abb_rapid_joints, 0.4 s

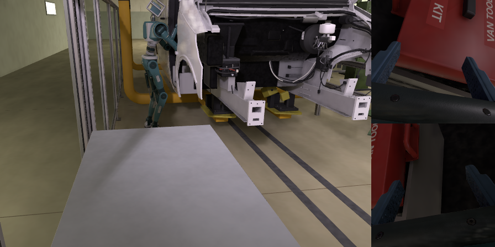R joints 42 -2 -22 114 0 -101 28, 561 -83 322, 80 12 -59, 3 -99 -17, 85. L joints 40 5 1 115 14 -101 7, 574 223 324, 80 -14 -59, -7 -99 15, 85. Torso joints 483. Base. Camera -933 -3727 518, 33 89 -32, 94 -34 0
T_ROB_R: MoveAbsJ [41.7,-2.0,-21.9,113.9,0.2,-100.8,27.9], vmax, fine, tool0;
T_ROB_R: g_MoveTo 85.4;
T_ROB_L: MoveAbsJ [39.7,5.1,1.2,115.0,13.8,-100.9,7.4], vmax, fine, tool0;
T_ROB_L: g_MoveTo 85.5;
Set_torso [483.4];
Set_base [0.0,0.0,0.0];

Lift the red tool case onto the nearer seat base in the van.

T_ROB_R: MoveAbsJ [35.5,1.5,-22.7,126.8,0.1,-103.5,27.6], vmax, fine, tool0;
T_ROB_R: g_MoveTo 110.0;
T_ROB_L: MoveAbsJ [32.8,1.9,-2.0,128.6,9.2,-104.3,10.5], vmax, fine, tool0;
T_ROB_L: g_MoveTo 110.0;
Set_base [-0.2,-0.2,0.0];
